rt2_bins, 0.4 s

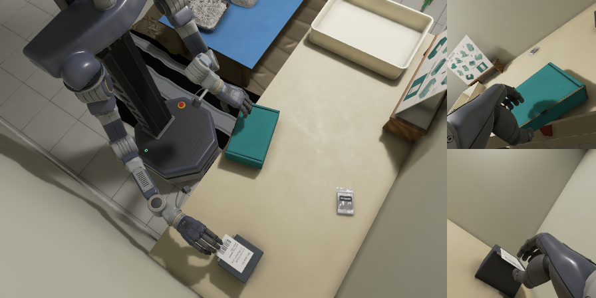R 660 -399 89, 82 -1 -57, 57 -1 82, 24, tips 15 28 125, 21 66 125, 4 67 125, -13 67 122, -27 68 110. L 457 37 120, 12 3 -99, -96 -25 -13, 57, tips 15 -11 124, 21 -83 125, 4 -84 125, -13 -82 122, -28 -84 110. Base. Camera 795 -418 1194, -26 26 -93, 83 56 -7

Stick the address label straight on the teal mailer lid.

0 140 129 119 128 128 128 221 128 133 128 128 124 128 128 124 128 128 124 128 128 123 128 91 136 88 140 83 127 126 127 132 129 128 128 129 128 132 128 128 129 128 128 129 128 128 128 128
